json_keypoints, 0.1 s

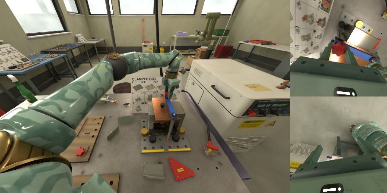R 266 -481 251, -1 0 -100, -91 42 1, 110. L 630 195 263, 0 0 -100, -67 -74 0, 41. Base. Head 33 37. Camera 149 47 611, 67 44 -60, 55 -84 0
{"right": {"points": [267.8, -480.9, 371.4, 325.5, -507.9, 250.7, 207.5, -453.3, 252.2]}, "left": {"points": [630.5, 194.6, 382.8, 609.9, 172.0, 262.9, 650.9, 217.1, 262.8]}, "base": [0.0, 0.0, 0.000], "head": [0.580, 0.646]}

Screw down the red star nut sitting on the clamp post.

{"right": {"points": [268.1, -480.3, 371.6, 325.7, -507.4, 250.9, 207.8, -452.8, 252.4]}, "left": {"points": [631.4, 195.8, 382.4, 609.4, 183.0, 262.4, 652.8, 208.4, 262.3]}}
